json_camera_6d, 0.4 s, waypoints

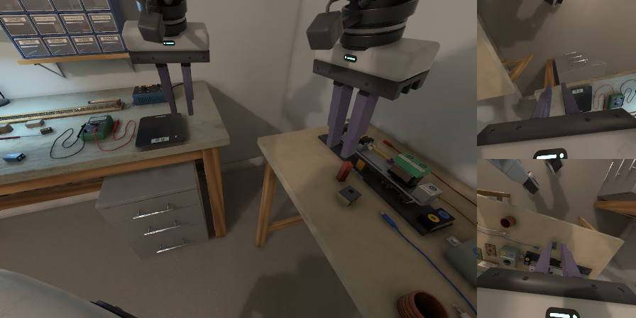R 186 -26 339, 17 71 68, -41 -57 71, 23. L -130 -116 433, -9 58 81, -97 13 -20, 25. Base. Camera 412, 0 -75 -66
{"right": {"position": [0.186, -0.026, 0.339], "rotation": [-0.893, 0.405, -0.195, -0.415, -0.573, 0.707], "gripper": 0.023}, "left": {"position": [-0.130, -0.116, 0.433], "rotation": [0.221, 0.805, -0.551, -0.971, 0.126, -0.205], "gripper": 0.025}, "base": [0.000, 0.000, 0.000]}

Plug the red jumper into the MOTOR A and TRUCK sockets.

{"right": {"position": [0.186, -0.026, 0.339], "rotation": [-0.893, 0.405, -0.196, -0.415, -0.572, 0.708], "gripper": 0.023}, "left": {"position": [-0.130, -0.116, 0.433], "rotation": [0.221, 0.804, -0.552, -0.971, 0.126, -0.205], "gripper": 0.025}, "base": [0.101, 0.001, 0.018]}
